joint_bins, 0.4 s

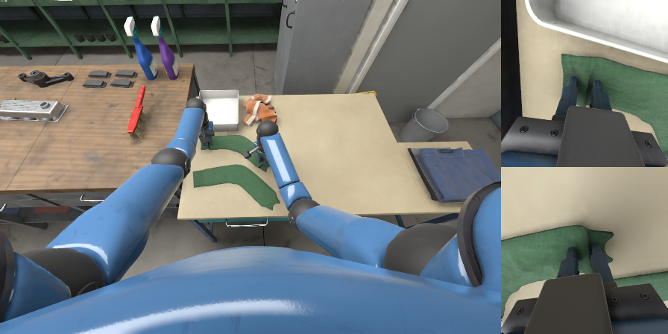R joints -15 21 78 0 -98 66, 547 -92 814, 0 0 -100, -78 -62 0, 24. L joints -4 47 33 0 -80 7, 673 170 814, 0 0 -100, 4 -100 0, 23. Torso joints 688. Base. Camera 94 -4 1596, 48 -3 -88, -6 -100 0

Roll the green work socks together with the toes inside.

128 130 125 128 129 128 36 127 132 119 128 132 129 37 128 128 128 128
